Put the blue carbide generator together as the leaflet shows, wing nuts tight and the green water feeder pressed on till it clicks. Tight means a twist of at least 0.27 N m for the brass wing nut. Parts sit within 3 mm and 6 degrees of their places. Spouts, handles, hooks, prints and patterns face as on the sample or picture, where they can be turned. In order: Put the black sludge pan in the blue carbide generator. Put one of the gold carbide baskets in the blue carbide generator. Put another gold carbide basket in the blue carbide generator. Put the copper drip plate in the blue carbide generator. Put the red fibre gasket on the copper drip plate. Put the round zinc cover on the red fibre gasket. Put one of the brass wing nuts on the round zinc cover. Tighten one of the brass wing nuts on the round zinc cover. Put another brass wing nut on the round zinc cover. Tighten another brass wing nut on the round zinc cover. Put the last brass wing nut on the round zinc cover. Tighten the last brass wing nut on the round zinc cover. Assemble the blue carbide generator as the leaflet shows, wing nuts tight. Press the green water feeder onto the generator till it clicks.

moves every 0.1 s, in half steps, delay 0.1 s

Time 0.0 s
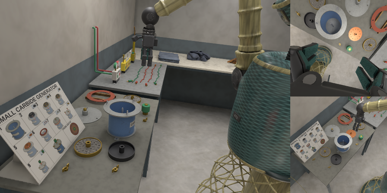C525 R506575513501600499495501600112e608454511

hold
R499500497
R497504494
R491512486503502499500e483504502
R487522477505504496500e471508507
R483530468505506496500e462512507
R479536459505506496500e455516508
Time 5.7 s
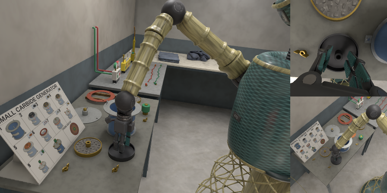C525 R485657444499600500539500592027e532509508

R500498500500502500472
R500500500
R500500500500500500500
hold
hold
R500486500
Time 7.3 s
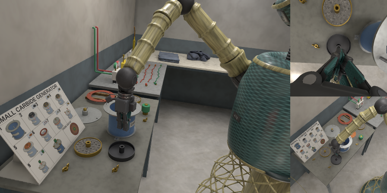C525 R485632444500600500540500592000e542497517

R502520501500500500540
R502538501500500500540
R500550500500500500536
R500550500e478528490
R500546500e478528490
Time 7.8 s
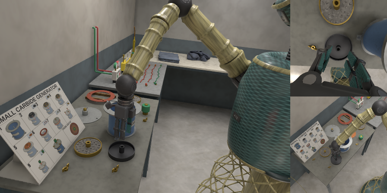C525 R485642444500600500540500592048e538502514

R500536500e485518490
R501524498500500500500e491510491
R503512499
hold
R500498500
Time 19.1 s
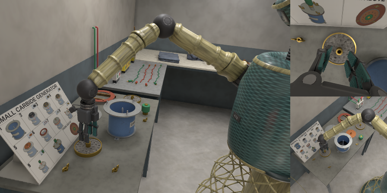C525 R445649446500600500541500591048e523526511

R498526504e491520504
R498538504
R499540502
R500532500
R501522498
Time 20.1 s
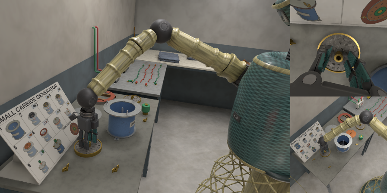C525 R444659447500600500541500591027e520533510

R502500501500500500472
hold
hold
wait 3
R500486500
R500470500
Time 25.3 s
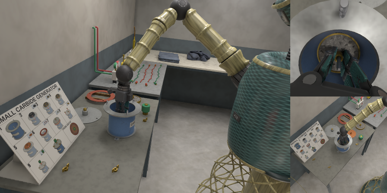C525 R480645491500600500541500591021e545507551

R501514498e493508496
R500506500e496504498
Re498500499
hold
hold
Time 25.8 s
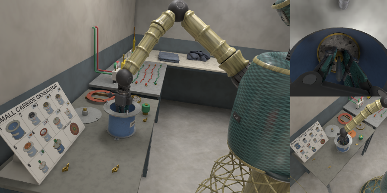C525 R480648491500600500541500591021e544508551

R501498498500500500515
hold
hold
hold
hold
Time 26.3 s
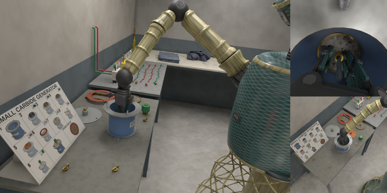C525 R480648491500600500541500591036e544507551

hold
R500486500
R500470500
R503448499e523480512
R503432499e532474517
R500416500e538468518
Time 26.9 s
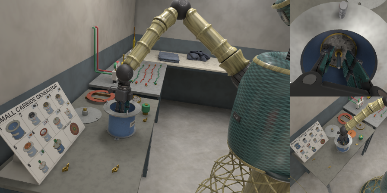C525 R480637491500600500541500591036e549503553

R500410500e541466517
R501420507e538472518
R502436517e533480522
R503460536e531490530
R506480553e529498538
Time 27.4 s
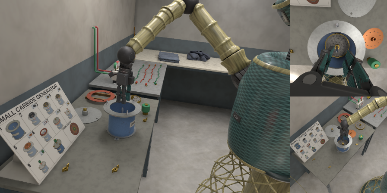C525 R480618495500600500541500591036e559496560

R510500571e528508549
R510514587502500501511e531514557
R510522596e533520561
R511522599501500498500e533524561
R512522600e536524560
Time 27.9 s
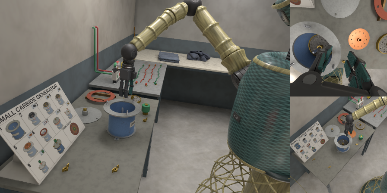C525 R483622519500600500540500591047e568501576

R512522600e537524558
R511522599e536526556
R510522600e537528554
R511522601e538528552
R512522600e537528549
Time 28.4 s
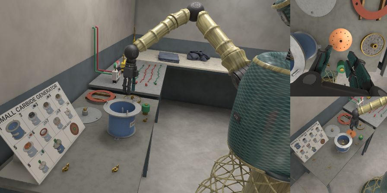C525 R486629550500600499540501592047e578509593

R511522599e536530547
R511522599e538532543
R512522600e537532540
R512522597e534532539
R509526584e526530532
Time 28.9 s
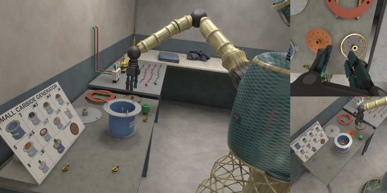C525 R488636578500600499540501591047e589518606

R508536570e515532526
R507546551e504530518
R504552531e493524510
R501542514e489518503
R501528503e490512502
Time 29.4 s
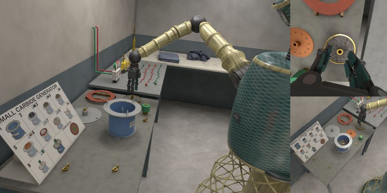C525 R489648588500600500540500591047e589526610

R501512498e494504499
hold
hold
hold
R503512499
R504526500
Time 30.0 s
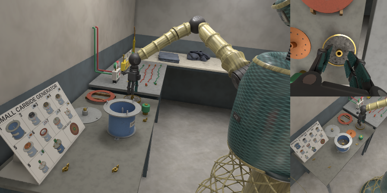C525 R489649588500600500540500591047e588527610

R504536500
R502538501e489518503
R502532501
R501522498
hold
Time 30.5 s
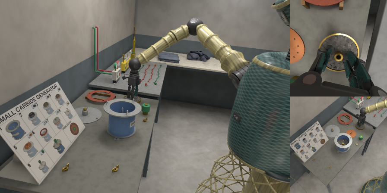C525 R490659589500600500541500591047e585531610

R501500498
R501498498500500500460
R500500500500500500460
R500498500500500500460
R501498498500500500478
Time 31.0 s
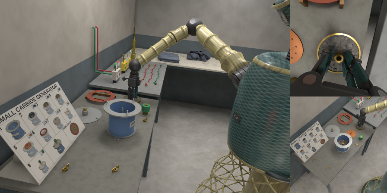C525 R490660589500600500540500591021e585531610

hold
hold
R499484497
R499468497
R500448491e520480501
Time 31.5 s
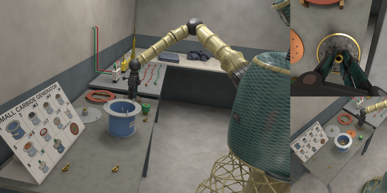C525 R490657589500600500541500591020e586529610

R501432482502500501500e523474499
R498422462e516462488
R494422443e504458480
R490430426
R489440415
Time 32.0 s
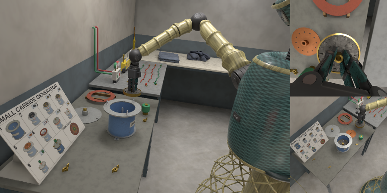C525 R489637576500600501540500591020e589519606

R489448410e479462464
R489454406e476468464
R490458408
R489458406
R490456404e474466456
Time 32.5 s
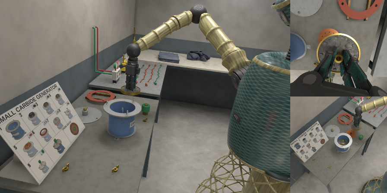C525 R486625551500600501541499591020e582507594

R490456404e474470459
R488458407e473470454
R488458407e475470450
R489458406e475470450
R489458406
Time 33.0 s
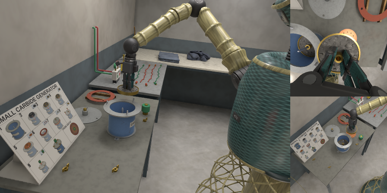C525 R483612523500600501541499591020e574499580

R490460404497500501500
R489466406e475478446
R489476410e469484447
R490490417e467490448
R491508432e467496455
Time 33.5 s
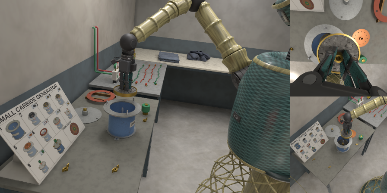C525 R481606500500600500541500591020e566492563

R494526447e468504462
R497542464e468512471
R497550480e471516482
R500544491e478514490
R501530498e487510495
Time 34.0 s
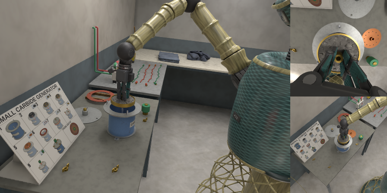C525 R480617491500600500541500591020e558495556

R502512501e494506499
hold
R501498498
hold
R500500500
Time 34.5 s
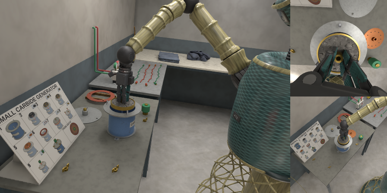C525 R480619491500600500541500591020e557496556

R500508500
R501518498
R501524498
R500528500
R500540500e480518494
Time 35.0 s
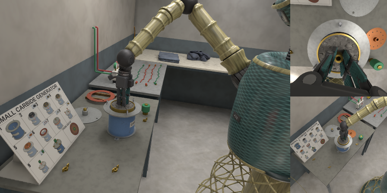C525 R480625491500600500541500591020e555497554

R501550498e474522493
R500552500e475522491
R500546500e478520490
R501534498e483516493
R501520498
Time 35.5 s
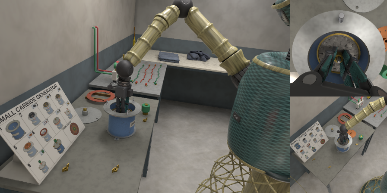C525 R480638491500600500541500591020e548503552

R503508499
hold
hold
R500498500
R500500500500500500515
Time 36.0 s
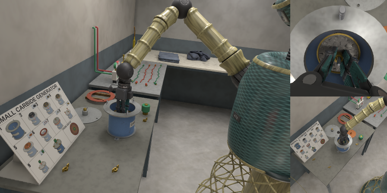C525 R480640491500600500541500591020e548503552

hold
R501498498
hold
hold
hold
R500484500
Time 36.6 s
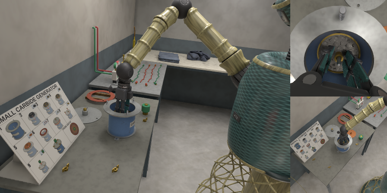C525 R480639491500600500541500591036e548503552

R500466500
R501444498
R502430501e531476514
R500418504e538474523
R500416513e540476524
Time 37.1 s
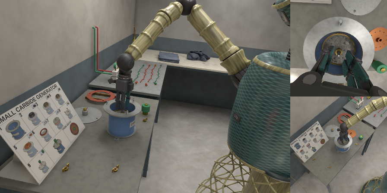C525 R480624491499600500541500591036e555497555

R501432528e537482529
R500452543501498498512e531492535
R498480563e527504542
R496504580e525516550
R498526592e521524554
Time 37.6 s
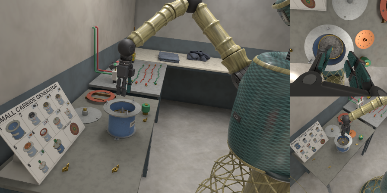C525 R479613506500600500540500592048e564496567

R498538597e517528557
R497544598e516532554
R498546597502498501500e517534552
R498552592e513538548
R498562583e503538540
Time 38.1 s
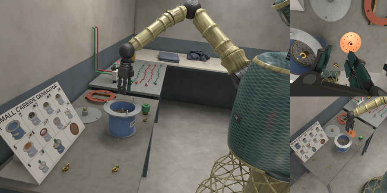C525 R478626533500600500539500592048e569506582

R498576567e491540529
R499586549e481542519
R500584530500498500500e475538509
R501572514e473532499
R501552503e478522495
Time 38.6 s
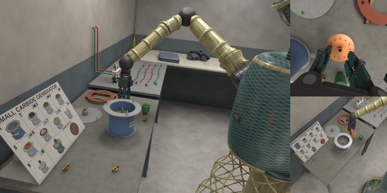C525 R478648545500600499538500593048e564517587

R500534500e484514496
R500514500502500501500e492506498
R501504498
hold
hold
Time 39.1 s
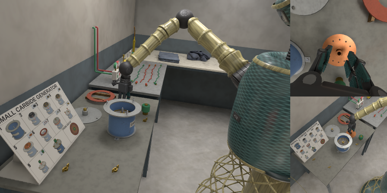C525 R478653545500600500538500593048e561519586

R502510501
R504524502
R504534502500498500500
R503538499
R503532499
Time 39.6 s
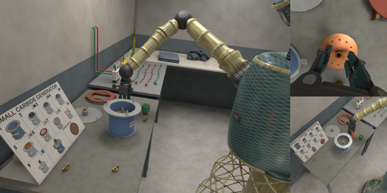C525 R479661545500600500537500593048e558521585

R501520498e494514503
R501508498e499510506
Re501502503
hold
R501498498500500500460
